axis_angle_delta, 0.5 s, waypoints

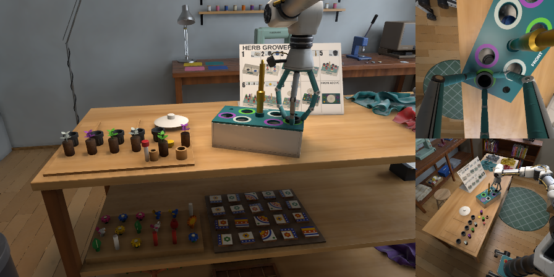R 488 -643 102, 0 -1 -100, 88 -47 0, 46, tips 0 -30 199, 25 15 199, -25 14 199. Base. Camera -301 -303 408, 91 -9 -41, -11 -99 -2

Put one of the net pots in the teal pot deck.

position: 0.0 0.0 1.0; rotation: 0.21 -0.30 -0.93 0.5; gripper: 6.4; thumb: 0.0 -0.8 0.1; index: 0.7 0.4 0.1; middle: -0.9 0.5 0.1
base: 0.0 0.0 0.0
